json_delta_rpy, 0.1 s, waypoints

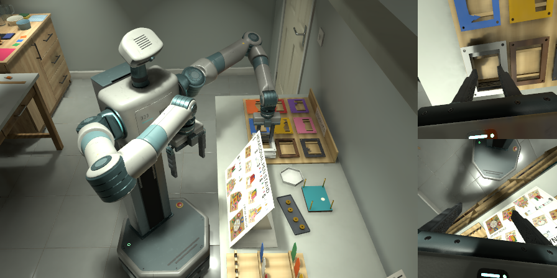R 359 -44 336, 0 0 -100, 0 100 0, 128. L 317 500 71, 0 0 -100, 71 71 0, 51. Base. Camera 1036 -586 1227, -54 52 -67, 71 71 -3

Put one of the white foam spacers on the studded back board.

{"right": {"position": {"x": 0.1, "y": -0.1, "z": 0.0}, "rotation": {"roll": 0.1, "pitch": 0.0, "yaw": 0.0}}, "left": {"position": {"x": -0.6, "y": -0.1, "z": 17.9}, "rotation": {"roll": 0.1, "pitch": -0.1, "yaw": 0.4}, "grip": 0.42}, "base": {"forward": 0.2, "left": -0.4, "turn_left": 0.0}}
